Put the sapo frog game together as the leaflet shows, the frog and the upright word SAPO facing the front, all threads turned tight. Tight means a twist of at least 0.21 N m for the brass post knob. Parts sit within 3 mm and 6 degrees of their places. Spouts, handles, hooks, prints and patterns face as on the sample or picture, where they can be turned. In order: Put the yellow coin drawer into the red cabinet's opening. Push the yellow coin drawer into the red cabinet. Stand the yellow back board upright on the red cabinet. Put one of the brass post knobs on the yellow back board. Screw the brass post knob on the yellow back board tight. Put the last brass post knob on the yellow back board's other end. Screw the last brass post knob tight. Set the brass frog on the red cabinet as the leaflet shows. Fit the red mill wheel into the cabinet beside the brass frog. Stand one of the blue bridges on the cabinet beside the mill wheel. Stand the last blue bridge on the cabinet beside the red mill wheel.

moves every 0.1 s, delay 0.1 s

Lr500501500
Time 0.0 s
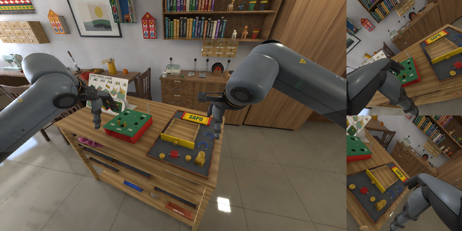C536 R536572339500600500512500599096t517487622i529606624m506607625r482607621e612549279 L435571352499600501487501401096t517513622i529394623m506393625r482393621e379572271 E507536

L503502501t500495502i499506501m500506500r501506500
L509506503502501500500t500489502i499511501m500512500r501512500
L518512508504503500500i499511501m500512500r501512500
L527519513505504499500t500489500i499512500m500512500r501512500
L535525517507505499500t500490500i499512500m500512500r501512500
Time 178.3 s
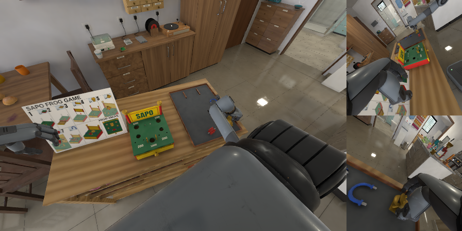C555 R594673368501600500599499516045t517515623i526577625m506577625r487540566e572619274 L381610297500600499427500432035t517479623i526428625m506427624r485427621e379564196 E467554

R500501500t500504500i500495500m500494500
Rt500504500i500495500m500494500
Rt500504500i500495500m500494500
Rt500504500i500495500m500494500
Rt500504500i500495500m500494500
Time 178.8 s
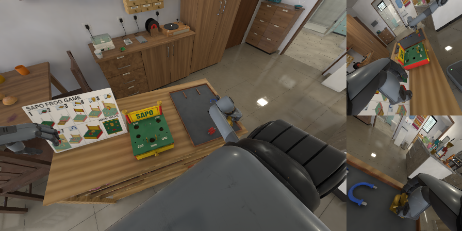C555 R594674368501600500599499516029t517522623i525568625m506567625r487540566e572619274 L381610297500600499427500432035t517479623i526428625m506427624r485427621e379564197 E467554

Rt500504500i500495500m500494500
Rt500504500i500495500m500499499
Rt500499500i500495500m500500499
Rt500504499i500499499m500496498
Rt501512497i500496498m500492498r500500498
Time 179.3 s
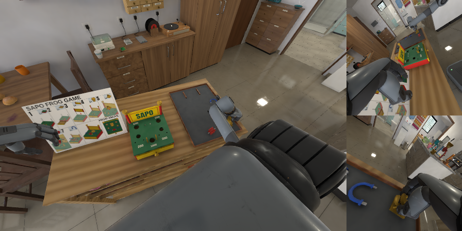C555 R594674368501600500599499516025t517523624i525563625m506564624r487540566e572619274 L381610297500600499427500432035t517479623i526428625m506427624r485427621e379564197 E467554

Rt502520495i499493497m500490497r500500497
Rt502521495i499492498m500490497r500500497
Rm500489496r500500497
Rt501518495r500500497
Rm500488495r500500497
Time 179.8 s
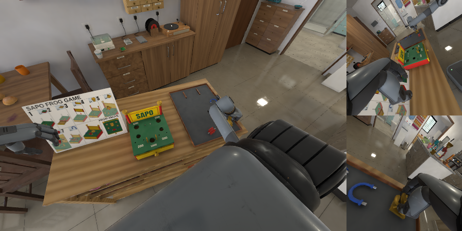C555 R594673368501600500599499517020t517527623i525562624m506563625r487540562e572619274 L381610297500600499427500432035t517479623i526428625m506427624r485427621e379564197 E467554

Rr500500497
R500500500
R500497500r500501498
R500492500
R500486500e505497499
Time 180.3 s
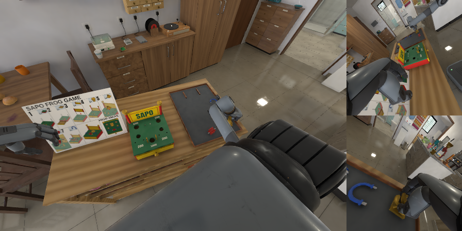C555 R594673368501600500599499517019t517527623i525562624m506563625r487541558e572619273 L381610297500600499427500432035t517479623i526428625m506427624r485427621e379564196 E467554

R500477500500496500500r500501499
R500467499500491500500
R499457499500484500500
R496452499500476500500
R487456499500469500500e527485481
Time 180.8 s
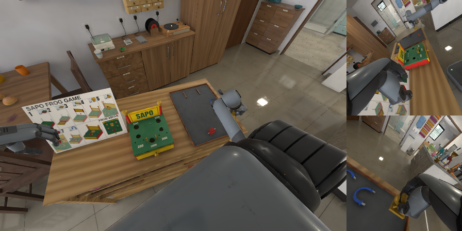C555 R593656368501600500594499535019t517527623i525562624m506563625r487542557e577617270 L381611297500600499427500432035t517479623i526428625m506427624r485427621e379564196 E467554

R477465498500465500500e527483481
R465477500500464500500e521485485
R456488504500464500500
R450495508500464500500t502516496m500487494r500501499
R446498510500463500500
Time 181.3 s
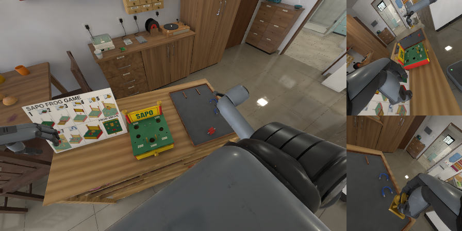C555 R573643370501600500546499589019t517527623i525562624m506563625r487542557e590608263 L381610297500600499427500432035t517479623i526428625m506427624r485427621e379564197 E467554

R444500508500464500500
R442500505500464500500e512489518
R440499500500464501500e512488521
R439499495500464501500
R438500490500464501500
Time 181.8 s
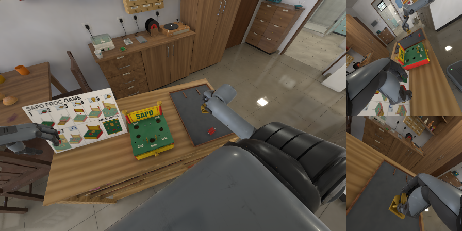C555 R545643371501600500485500599019t517527623i525562624m506563625r486543556e596603270 L381611297500600499427500432035t517479623i526428625m506427624r485427621e379564196 E467554

R438500486500464501500
R440499481500465500500
R442499476500465500500
R443499474499465501500
R444499474499465501500
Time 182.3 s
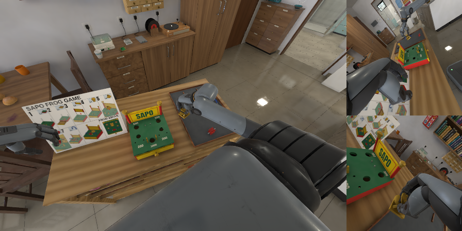C555 R512643361500600500426500567019t517527623i525562624m506563625r486543556e598598285 L381611297500600499427500432035t517479623i526428625m506427624r485427621e379564196 E467554

R444499477500465500500
R443500481500465500500
R443499486500464500500e463503545
R443499490500465501500
R448502493499469501500
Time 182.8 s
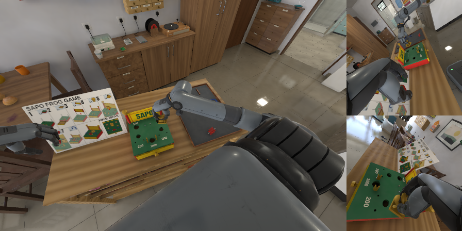C555 R478643349500600500400500499019t517527623i525562624m506563625r486543556e581597312 L381611297500600499427500432035t517479623i526428625m506427624r485427621e379564196 E467554

R457506495499473500500
R470510496500482500500
R482513497500489501500
R493511499500495501500
R498507500
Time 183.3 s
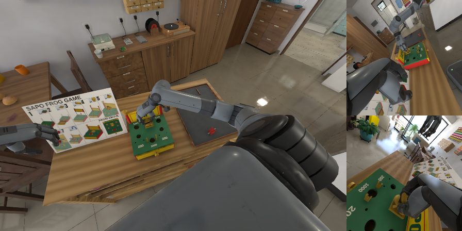C555 R463649347500600499406500467019t517527623i525562624m506563625r486543556e566599321 L381611297500600499427500432035t517479623i526428625m506427624r485427621e379564196 E467554

R500504500
hold
Rt500516496m500486494
hold
hold
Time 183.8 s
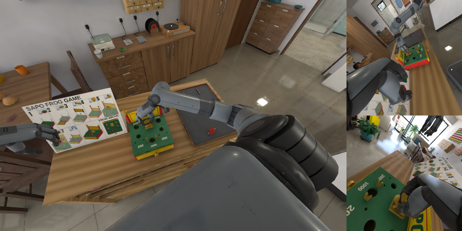C555 R463650347500600500405500468019t517527623i525562624m506563625r486543556e565599320 L381611297500600499427500432035t517479623i526428625m506427624r485427621e379564196 E467554

hold
R501501500500499501500
R501503501500499503500
R500504501500499503500
R499503500500498503500
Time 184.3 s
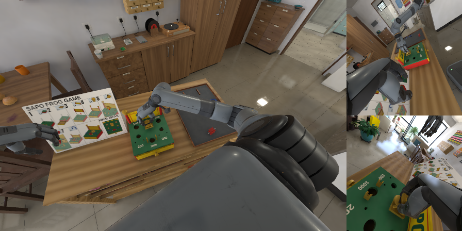C555 R463651348497600499406497467019t516527623i525561624m506563625r486543556e566600320 L381611297500600499427500432035t517479623i526428625m506427624r485427621e379564196 E467554

R500503500500498503500
R500504500500499503500
R500504500
R500504500
R500504500
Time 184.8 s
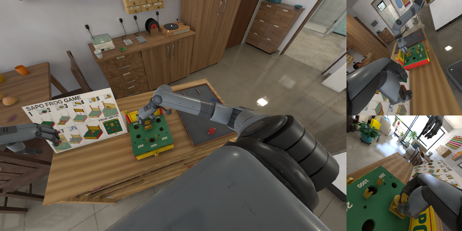C555 R462654348493600499407493465019t516527623i525561624m506563625r486543556e566601319 L381611297500600499427500432035t517479623i526428625m506427624r485427621e379564196 E467554

R501504500
R501504500
R500503500t502517496i500494498m500486493
R500502500
hold
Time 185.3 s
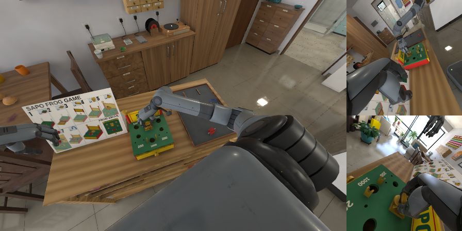C555 R463656348493600499407493465019t517526623i525561624m506563625r486543556e566601318 L381611297500600499427500432035t517479623i526428625m506427624r485427621e379564196 E467554

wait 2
Rt501509498i500497499m500493497
Rt500501500i500501500m500500501
Rt500499500m500501500
Rt500498500i500502500m500501500
Rt500498500i500502500m500502499
Rt500498500i500503500m500502499
Rt500492500i501511500m500512499r500499504
Rt500485500i501516501m500515500r500497506
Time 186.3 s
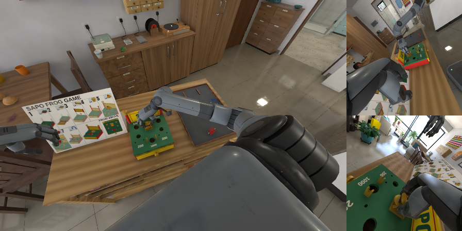C555 R463656348493600499407493465027t517523623i525565624m506566625r486543556e566601318 L381611297500600499427500432035t517479623i526428625m506427624r485427621e379564197 E467554

Rt500490500r500497507
Rt500497500i501506500m500505500r500499505
R500500500r500500504
hold
Rr500500502
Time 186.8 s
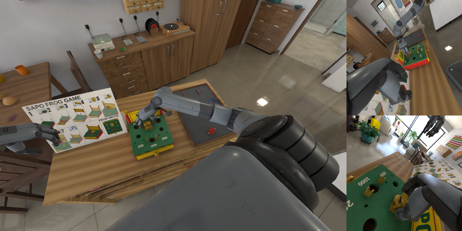C555 R463656348493600499407493465051t517513624i527580625m506580625r487540565e565601318 L381611297500600499427500432035t517479623i526428625m506427624r485427621e379564197 E467554

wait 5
R500499500
R500496500
R501492500
R501487500
R505482499500501500500
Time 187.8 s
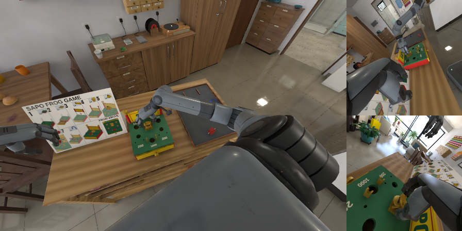C555 R463654348493600499407493465050t517513624i527580625m506580625r487540567e566601319 L381611297500600499427500432035t517479623i526428625m506427624r485427621e379564196 E467554

R513478499500504500500
R525477500500509499500
R538478500500514499500
R548480500499517499500
R555483500499519499500
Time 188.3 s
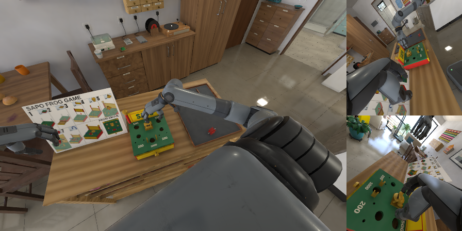C555 R479641348494600500401494484050t517513624i527580625m506580625r487540567e584594313 L381611297500600499427500432035t517479623i526428625m506427624r485427621e379564196 E467554

R557486502500520499500e548480464
R557491506499520499500
R558495511499520499500
R557498515499520499500
R558501515499520498500
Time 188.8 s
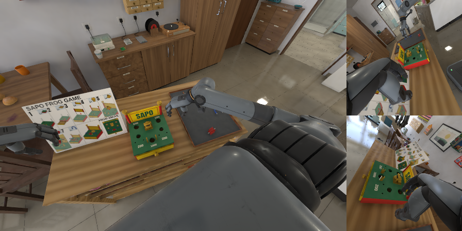C555 R508636352495600501402495519050t517513624i527580625m506580625r487540567e603585296 L381610297500600499427500432035t517479623i526428625m506427624r485427621e379564197 E467554

R558504514500519498500
R557510509500519499500
R555518502499520499500
R550526494499520499500
R546534488499521499500
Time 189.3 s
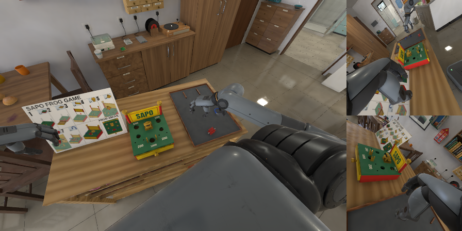C555 R538642355497600501416497554050t517513624i527580625m506580625r487540567e611580274 L381610297500600499427500432035t517479623i526428625m506427624r485427621e379564197 E467554

R542540486499521499500
R539542488499520499500
R533539492499517499500
R525534495499512499500
R516526498500508499500
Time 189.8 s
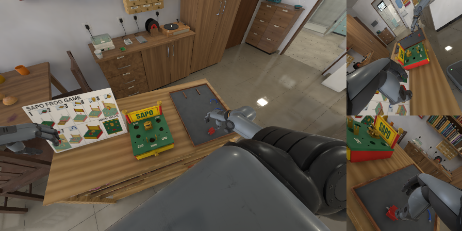C555 R559663349499600500440500580050t517513624i527580625m506580625r487540567e607587253 L381610297500600499427500432035t517479623i526428625m506427624r485427621e379564197 E467554

R508516500
R503509500
R500503500500501500500
hold
hold
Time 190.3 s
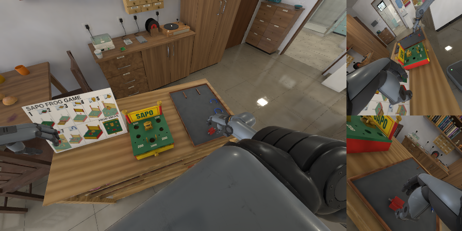C555 R563669349499600500445500583050t517513624i527580625m506580625r487540567e604591251 L381610297500600499427500432035t517479623i526428625m506427624r485427621e379564197 E467554

hold
R501504501500499499500t500503500i500497500m500497500
R502508501t500505500i500495500m500495500
R503512501500500499500t500505500m500495500
R503515501500500499500t500504500i500495500m500495500
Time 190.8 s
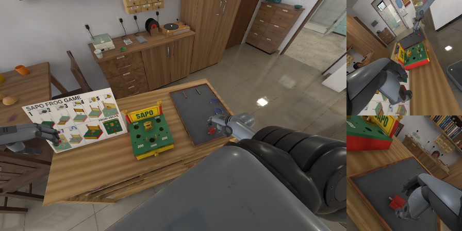C555 R563672349500600500444500583044t517516624i526576625m506577625r487540567e604591251 L381610297500600499427500432035t517479623i526428625m506427624r485427621e379564197 E467554

R502515500500500499500t500504500i500495500m500495500
R500513500t500504500i500495500m500495500
R500509500t500504500i500495500m500495500
R500506500t500504500i500495500m500495500
Rt500504500i500495500m500495500
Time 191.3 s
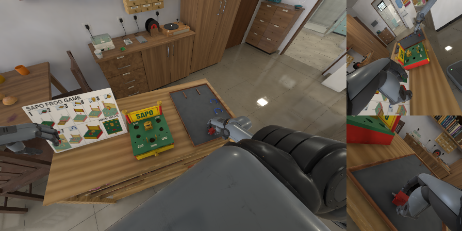C555 R564679349501600500444501583029t517523624i525568625m506568625r487540567e602594253 L381610297500600499427500432035t517479623i526428625m506427624r485427621e379564197 E467554

Rt500505500i500495500m500495500
R500500500t500505500i500495500m500495500
Rt500505500i500495500m500494500
Rt500505500i500495500m500494500
Rt500500499i500499500m500494500
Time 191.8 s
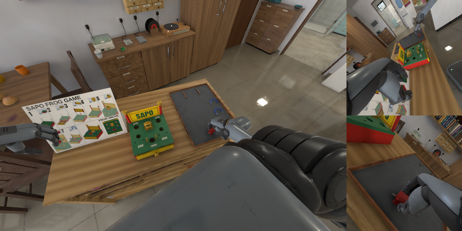C555 R564679349501600500444501583017t517528624i525562625m506561625r487540567e602594253 L381610297500600499427500432035t517479623i526428625m506427624r485427621e379564197 E467554

Rt500504499i500498499m500498499
Rt501511497i500495498m500497497r500500498
Rt502517496i499492498m500496497r500500497
Rt502516495i499492497m500494497r500500497
Ri499491497m500493497r500500497
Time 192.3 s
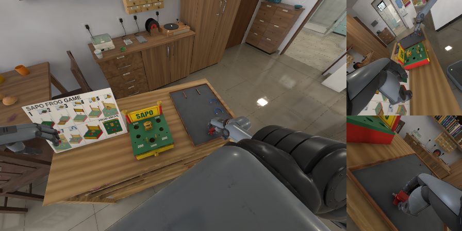C555 R564679349501600500444501583010t517533623i525560625m506558624r487540564e602594253 L381610297500600499427500432035t517479623i526428625m506427624r485427621e379564197 E467554

Rr500500497
Rr500500497
R500498500r500500497
R500496500
R500492500r500501497
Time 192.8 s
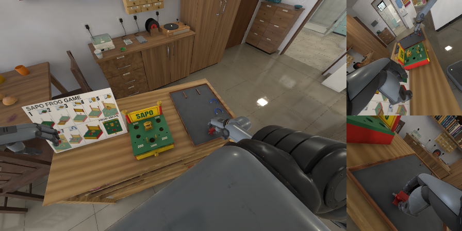C555 R564678349501600500444501583010t517533622i525560624m506558624r487540560e602594253 L381610297500600499427500432035t517479623i526428625m506427624r485427621e379564197 E467554

R499489499e501498497
R496485498500497500500e504494499
R492481498500493500500t501513496r500501499e510487504
R484481497500486500500e515481514
R476483494500478500500e518476523
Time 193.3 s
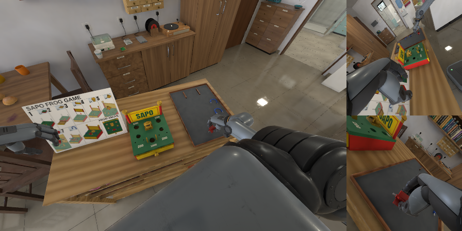C555 R561670349501600500438501578010t517533622i525560624m506558624r487542557e605591253 L381610297500600499427500432035t517479623i526428625m506427624r485427621e379564197 E467554

R468486492499472500500
R462488491499468500500
R460489491500465500500
R461490491500465500500
R460490491499465500500e495496542
